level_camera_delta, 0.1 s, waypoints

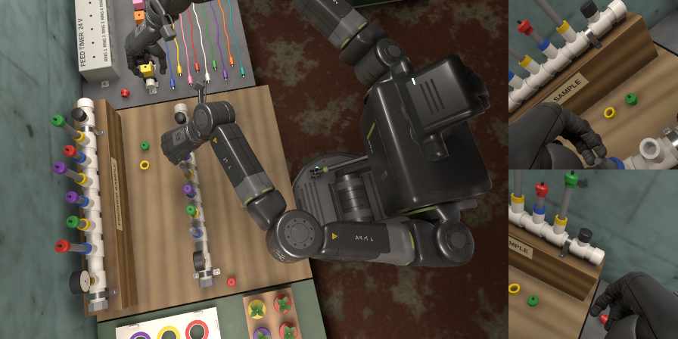R -266 780 490, 5 97 -24, -98 0 -18, 25, tips 16 19 124, 15 75 125, 6 44 74, -10 41 66, -21 39 59. L -192 869 306, -1 100 0, 98 1 19, 4, tips 15 -36 125, 24 -56 125, 6 -56 125, -10 -40 66, -21 -39 59. Base. Camera 991, 0 96 28, 100 0 0

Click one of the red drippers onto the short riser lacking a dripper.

R499501500t500500500m500500499r500500500l500499500 L500501500500499499499t500499500i500500500m500499501r500500500l500500501 B500500500
